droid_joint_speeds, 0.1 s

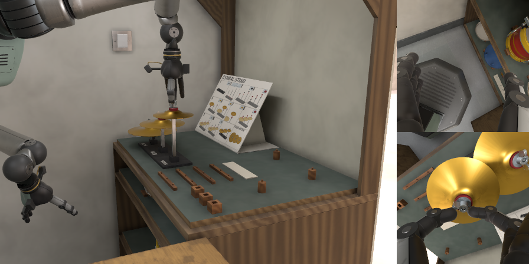R joints 115 53 -121 99 -78 13 109, 527 -359 1038, -1 0 -100, 92 40 -1, 15, tips 0 -17 129, 23 103 129, 0 16 130, -23 103 129. L joints 15 -4 -94 81 -71 -107 -83, 208 -81 712, 53 15 -83, 37 -93 6, 126, tips 0 76 145, 23 -74 147, 0 -74 147, -23 -74 147. Torso joints 804. Base. Camera -594 -1017 1254, 87 44 -24, 45 -89 -1

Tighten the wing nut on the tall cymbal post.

[-0.02, -0.01, 0.00, 0.00, 0.01, -0.01, 0.01, 0.89, 0.000, 0.000, 0.000, 0.000, 0.000, 0.000, 0.000, 0.000, 0.000, 0.000, 0.000, 0.000, 0.00, 0.00, 0.00, 0.00, 0.00, 0.00, 0.00, 0.00, 0.000, 0.000, 0.000, 0.000, 0.000, 0.000, 0.000, 0.000, 0.000, 0.000, 0.000, 0.000, 0.000, 0.000, 0.000, 0.00]
